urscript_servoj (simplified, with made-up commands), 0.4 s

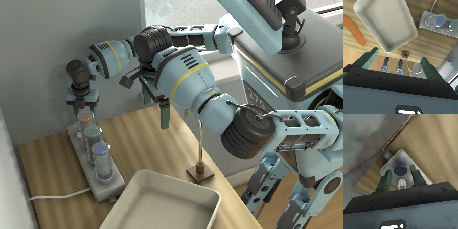R joints 86 49 -74 58 79 -83 128, 570 -474 86, 0 1 -100, -86 51 0, 49. L joints 124 7 -75 75 -77 110 -107, 468 0 426, 0 0 -100, 0 -100 0, 110. Torso joints 475. Base. Camera 817 894 1201, -31 -71 -63, -91 41 -1
right: servoj([1.5097, 0.8560, -1.2975, 1.0036, 1.3800, -1.4401, 2.2330])
right: rq_move(142)
left: servoj([2.1643, 0.1205, -1.3040, 1.3062, -1.3518, 1.9281, -1.8744])
left: rq_move(0)
set_torso([0.475])
set_base([0.000, 0.000, 0.0000])

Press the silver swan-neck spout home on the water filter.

right: servoj([1.6355, 0.9121, -1.3046, 1.1528, 1.4071, -1.5769, 2.0386])
right: rq_move(149)
left: servoj([2.1653, 0.1206, -1.3033, 1.3062, -1.3516, 1.9287, -1.8742])
set_base([0.000, 0.000, -0.0001])
